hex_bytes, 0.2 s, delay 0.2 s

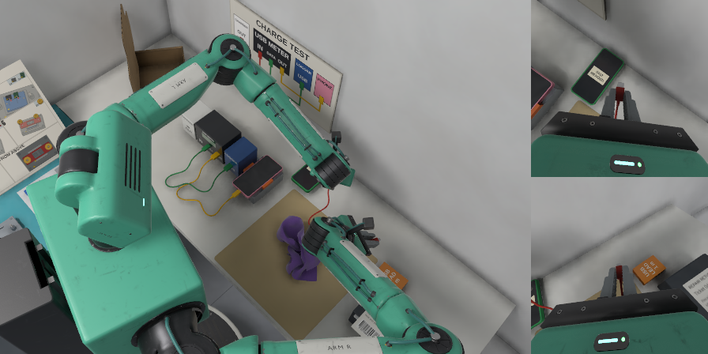R 299 1171 561, 72 64 27, 35 1 -94, 12. L 220 1200 782, 17 85 50, 95 0 -32, 15. Base. Camera 1301, 2 84 54, 100 -2 0

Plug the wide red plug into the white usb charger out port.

7EB78C7A27DD7FD7F8FFF83C7BA7AC7077FD98AFFF800800800
